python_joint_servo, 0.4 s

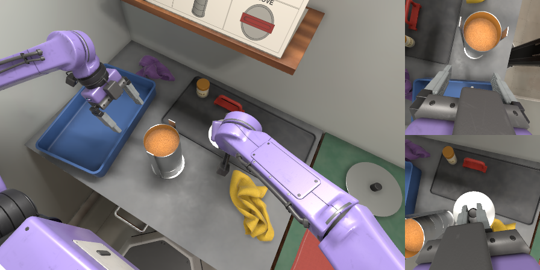R joints 134 17 53 104 -62 -49 63, 535 14 203, 44 25 -86, 49 -87 0, 20. L joints 142 83 52 121 -30 -98 -19, 411 270 223, 4 -42 -90, -100 -9 0, 94. Torso joints 687. Base. Camera 219 -79 798, 40 22 -89, 55 -84 4
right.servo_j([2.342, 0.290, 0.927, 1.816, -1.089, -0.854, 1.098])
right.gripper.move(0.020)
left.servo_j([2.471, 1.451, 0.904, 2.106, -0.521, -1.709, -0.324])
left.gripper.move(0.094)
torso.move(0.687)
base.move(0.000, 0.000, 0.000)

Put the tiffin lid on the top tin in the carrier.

right.servo_j([2.446, 0.248, 1.026, 1.919, -1.011, -0.896, 1.174])
right.gripper.move(0.000)
